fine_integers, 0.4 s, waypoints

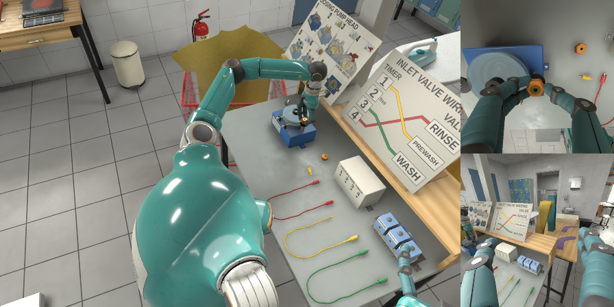R 376 -366 427, 88 47 -7, 48 -88 4, 126, tips 0 -75 146, 12 74 147, -12 74 147. L 528 361 140, -1 0 -100, -8 -100 0, 18, tips 0 18 144, 12 -17 146, -12 -17 146. Base. Camera -79 -435 1050, 21 61 -76, 94 -34 -1
37638,-36551,42705,-20237,-5539,-19057,12610,0,-7488,14559,1151,7363,14674,-1152,7363,14674,52847,36149,13987,-31351,1291,99,1773,0,1796,14441,1151,-1666,14569,-1152,-1708,14617,0,0,0

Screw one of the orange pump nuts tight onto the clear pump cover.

37544,-36586,42704,-20214,-5514,-19028,12610,0,-7487,14559,1151,7360,14675,-1152,7360,14675,52659,36217,13987,-27753,14671,166,364,0,-79,13623,1152,-400,14112,-1152,-274,13980,-27,-3,1
